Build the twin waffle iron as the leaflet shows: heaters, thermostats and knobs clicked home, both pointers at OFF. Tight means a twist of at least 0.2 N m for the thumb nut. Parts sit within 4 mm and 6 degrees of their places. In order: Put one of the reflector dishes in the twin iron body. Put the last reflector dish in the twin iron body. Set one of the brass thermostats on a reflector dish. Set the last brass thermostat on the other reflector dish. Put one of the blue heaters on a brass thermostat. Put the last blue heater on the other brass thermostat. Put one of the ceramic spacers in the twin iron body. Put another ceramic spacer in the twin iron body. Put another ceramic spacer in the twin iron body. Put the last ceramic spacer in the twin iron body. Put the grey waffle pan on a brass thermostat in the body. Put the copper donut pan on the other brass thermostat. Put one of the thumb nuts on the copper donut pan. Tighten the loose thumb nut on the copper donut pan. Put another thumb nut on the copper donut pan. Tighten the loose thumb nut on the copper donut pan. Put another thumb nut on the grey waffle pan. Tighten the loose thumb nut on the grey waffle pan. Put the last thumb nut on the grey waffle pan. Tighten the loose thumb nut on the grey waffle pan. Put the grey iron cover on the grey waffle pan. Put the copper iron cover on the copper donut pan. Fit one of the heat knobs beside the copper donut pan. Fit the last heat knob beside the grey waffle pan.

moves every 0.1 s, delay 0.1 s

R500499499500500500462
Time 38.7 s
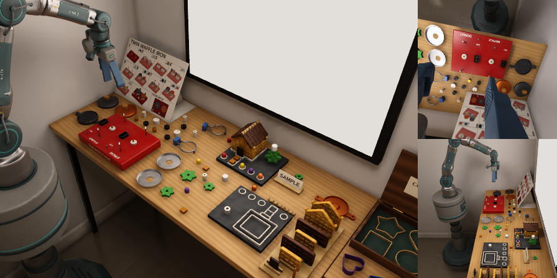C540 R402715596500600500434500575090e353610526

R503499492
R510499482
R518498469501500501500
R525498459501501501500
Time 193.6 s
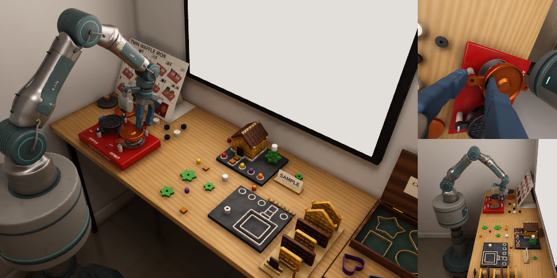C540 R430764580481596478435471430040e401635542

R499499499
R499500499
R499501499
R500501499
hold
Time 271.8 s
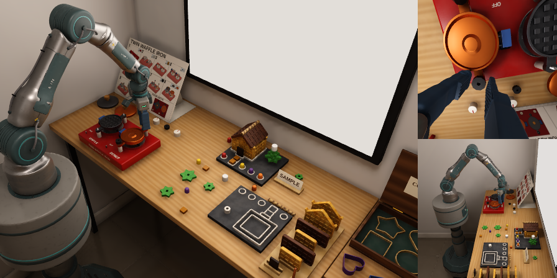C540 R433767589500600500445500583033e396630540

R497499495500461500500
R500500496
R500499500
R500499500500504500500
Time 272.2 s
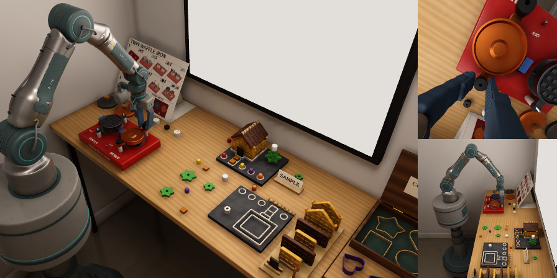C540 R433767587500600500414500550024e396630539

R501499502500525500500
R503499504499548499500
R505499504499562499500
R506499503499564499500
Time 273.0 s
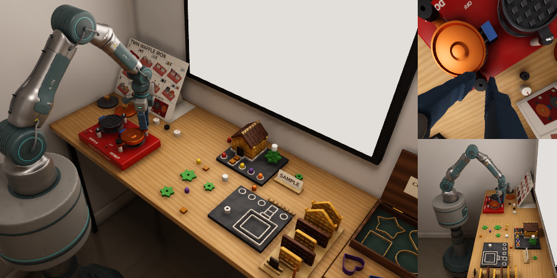C540 R436767589500600500526500596024e398631540

R506499495499565500500
R505499494499564500500
R503499493499564500500
R502499492499564500500
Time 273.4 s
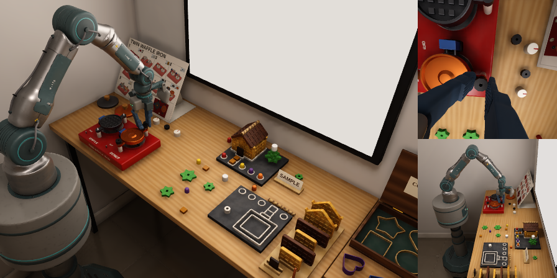C540 R438767587500600501592500540024e399631539

R500499492499564500500
R499499492499559500500
R498499494499539501500
hold
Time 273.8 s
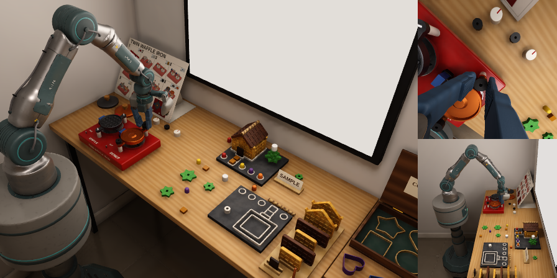C540 R438767585500600501591500458024e399630538

hold
R499498498500500500500
hold
hold
hold
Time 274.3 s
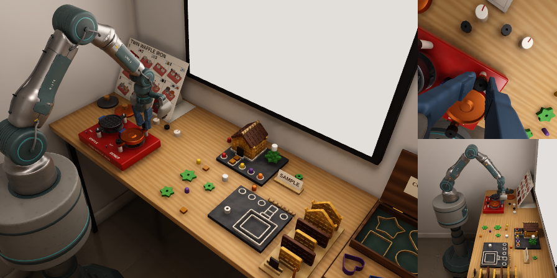C540 R438767585500600500588500452024e399630538

R501498498500499500510
R502497497500499500509
hold
R501498498500497500500
R501499502500479500500
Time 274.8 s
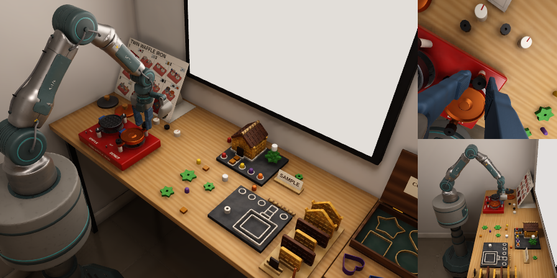C540 R439767584500600500589500454033e399630537

R501499506500459500500
R501499507501448500500
R499499507501446501500
R498499506500446501500
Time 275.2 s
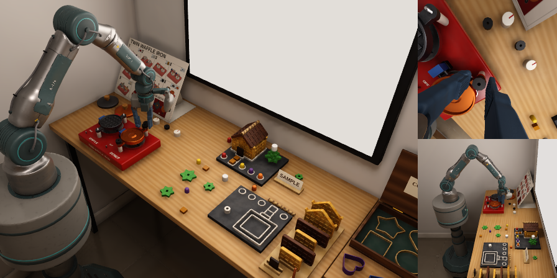C540 R439767587499600500599501516033e399631539

R497498506500445500500
R495498505501445500500
R494498504501445500500
R493499503501446500500
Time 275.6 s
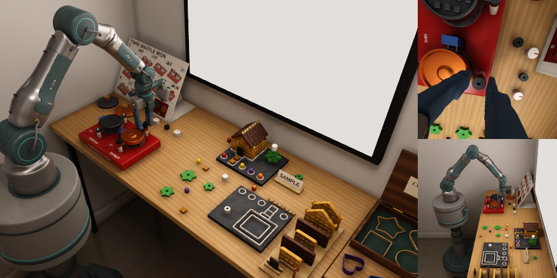C540 R438767589500600499560501580033e398632540

R493499502500449500478
R495500499500467501500
R498500497500486501500
hold
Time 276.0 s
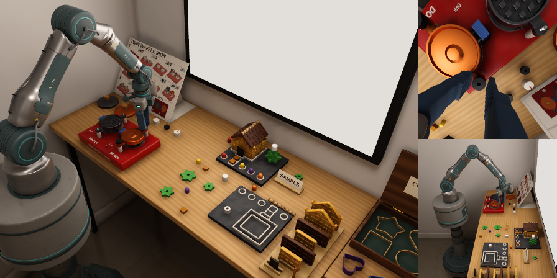C540 R436767589500600499516501599026e397631540

R501499499501504500500
R503499499500525500500
R505499498500547499500
R506499496500559499500
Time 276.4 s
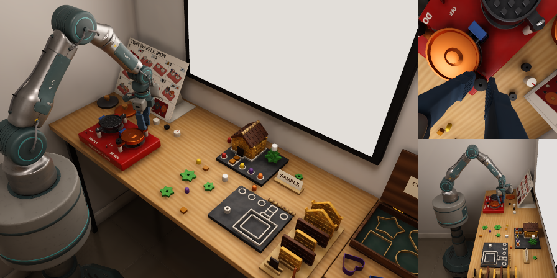C540 R437767589500600500545500589025e398631540

R506499495499561499500
R504499493499561500500
R503499493499558500500
R501499495499538500500
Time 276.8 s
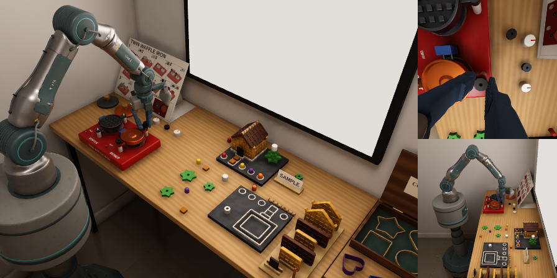C540 R438767587500600501596500528024e399631539

R501499497499517500500
hold
hold
R500499497500514500500
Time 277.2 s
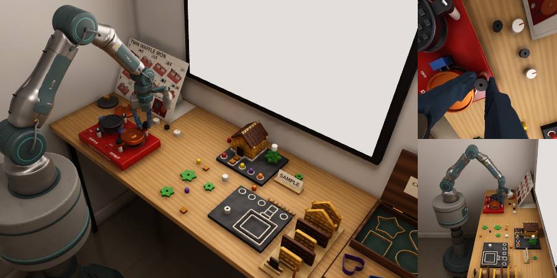C540 R439767587500600500599500514023e399631539

R500499496499524500500
R500499496499521500500
hold
R500499498
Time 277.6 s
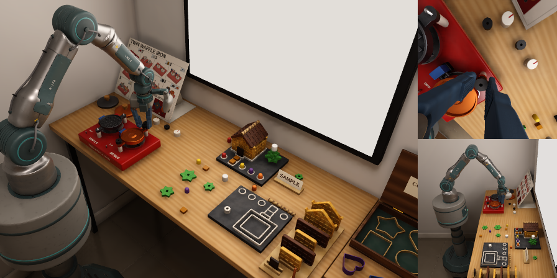C540 R439767586500600500600500493024e399631538

R500499498500502501500
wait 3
R500499498500502501510
R500499498500502501509
hold
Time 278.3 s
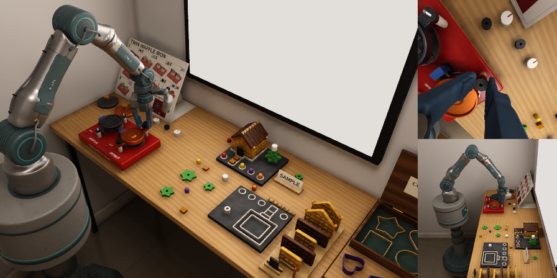C540 R439767586500600500600500491033e399631538

hold
R499499500500500500500
hold
hold
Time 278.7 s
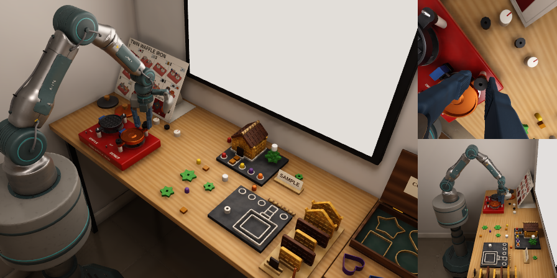C540 R439767586499600500600501491033e399631538

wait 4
R499499499
hold
hold
R501499499
R502496499
R502486499
R503476503500499500500
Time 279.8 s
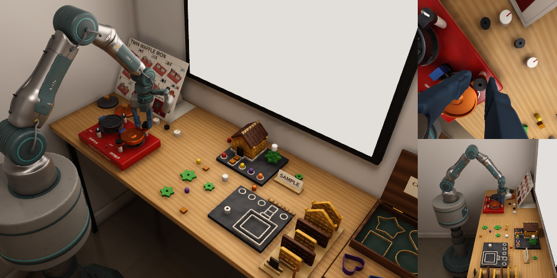C540 R439767586499600500600501491033e399630538

R514476517500496500500
R526484533500492500500
R535495543500489500500
R535503545500487500500
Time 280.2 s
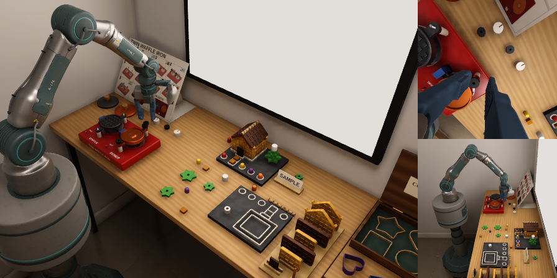C540 R446759595499600500600501498033e401634541

R531515539500487500500
R526527533501487500500
R517534521501490499500
R510534511501492499500
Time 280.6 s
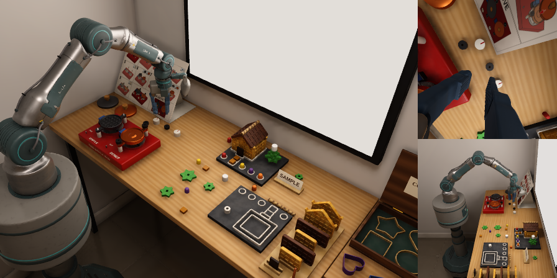C540 R459767610499600499599502516033e409651551

R503527504501495499500
R501520501501497499500
R500510499
hold
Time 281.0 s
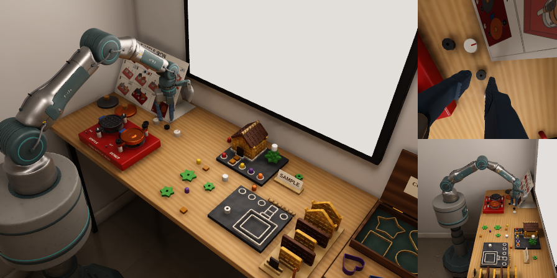C540 R460777612500600499597501522033e411657554

R500498499501500500500
R499498499
hold
R499502499
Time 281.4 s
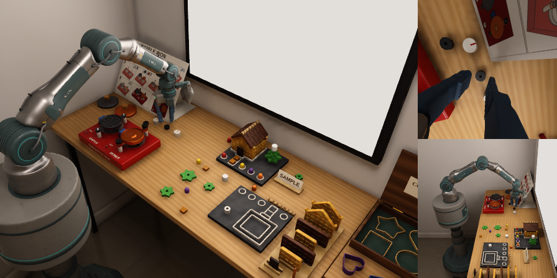C540 R460778612500600500597500522033e411657553

R499508499
R499515498
R499520498
R499520498
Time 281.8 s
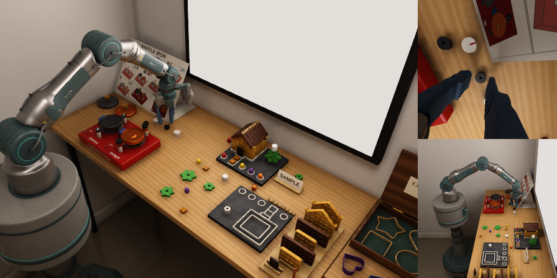C540 R460782612500600500597500522033e412660555

R499517498
R500510499
hold
hold
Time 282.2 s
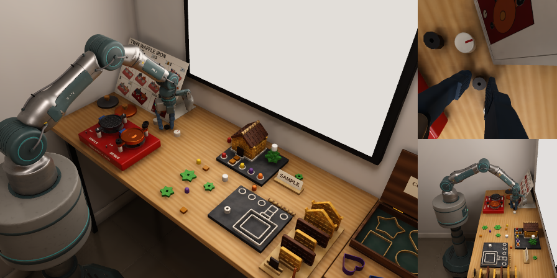C540 R460789612500600500597500522033e413663556

hold
R499498499500500500478
hold
hold
